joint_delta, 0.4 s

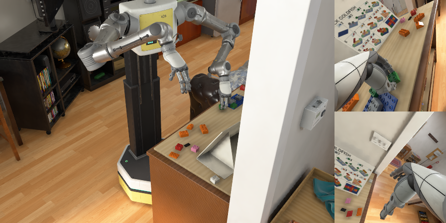R joints 71 59 -40 99 -117 90 -133, 660 -201 457, 0 0 -100, 100 0 0, 104, tips 9 -10 133, 25 112 135, 7 113 135, -11 113 131. L joints 4 64 -56 124 6 -42 52, 425 276 39, 0 0 -100, -90 44 0, 27, tips 15 -29 134, 25 -73 135, 6 -73 135, -11 -44 70. Torso joints 901. Base. Camera 1718 -911 1187, -70 43 -57, 53 85 -2

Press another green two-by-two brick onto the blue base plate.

R500500500501500500501500 L478552539565513465539483t503467487i498519494m500518493r500500495 B500500500
